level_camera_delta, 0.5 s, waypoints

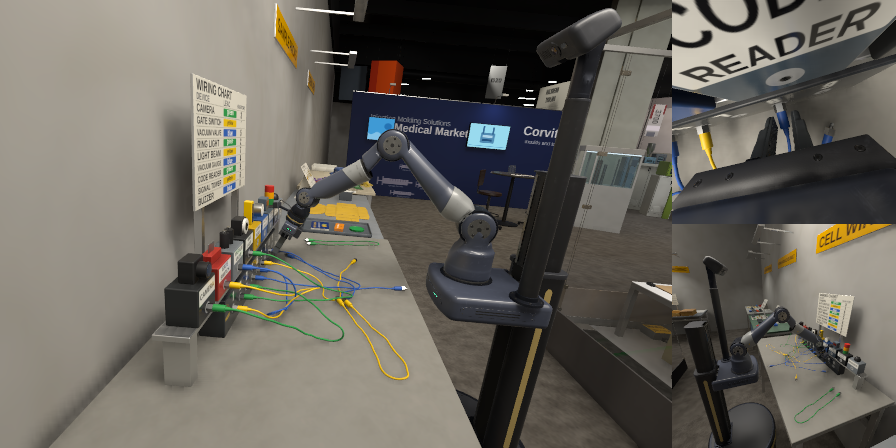R -179 421 1154, -45 89 1, 1 0 100, 22. Base. Camera 474, 2 26 97, 100 -9 0

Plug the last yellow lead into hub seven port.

R513478498500501500502 B500500500
